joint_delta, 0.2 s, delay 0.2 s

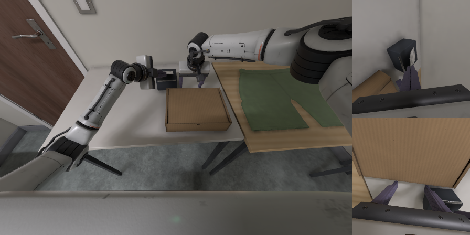R joints 97 9 -116 58 -86 60 51, 662 -77 62, 34 0 -94, -1 100 0, 92. L joints 41 18 -33 91 32 -58 -64, 683 68 121, 74 -42 -53, 60 5 80, 0. Torso joints 329. Base. Head 0 54. Camera 143 0 488, 58 0 -81, 0 -100 0

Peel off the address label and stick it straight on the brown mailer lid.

L506507502532483497507499 B500500500 E499499
